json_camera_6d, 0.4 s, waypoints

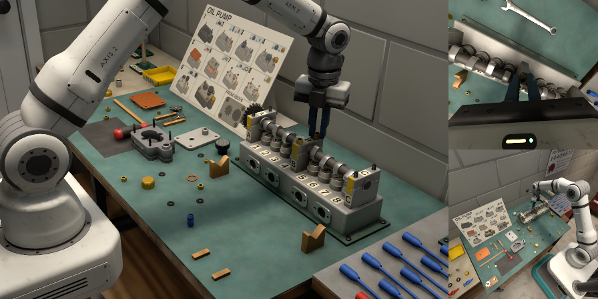R 209 -41 1236, -2 87 49, 91 21 -35, 13. Base. Camera 709, 1 -88 -48
{"arm": {"position": [0.209, -0.041, 1.236], "rotation": [0.407, -0.438, 0.801, 0.913, 0.210, -0.349], "gripper": 0.013}, "base": [0.000, 0.000, 0.000]}

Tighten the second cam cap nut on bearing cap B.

{"arm": {"position": [0.209, -0.040, 1.236], "rotation": [0.417, -0.435, 0.798, 0.909, 0.214, -0.358], "gripper": 0.028}, "base": [0.000, 0.000, 0.000]}
